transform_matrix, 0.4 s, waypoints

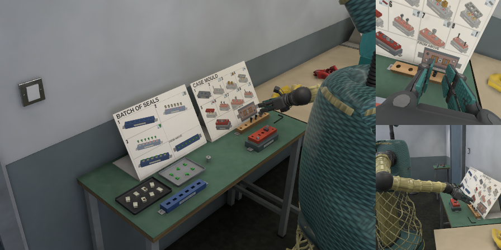R 814 -220 115, 79 29 -54, 35 -94 0, 29. Base. Camera -655 904 1058, 78 -37 -50, -43 -90 0
matrix: 0.506 0.350 0.788 0.814 0.191 -0.937 0.293 -0.220 0.841 0.002 -0.541 0.115; gripper: 0.029
base: 0.000 0.000 0.000

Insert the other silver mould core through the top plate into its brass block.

matrix: 0.506 0.350 0.788 0.858 0.191 -0.937 0.293 -0.246 0.841 0.002 -0.541 0.095; gripper: 0.032
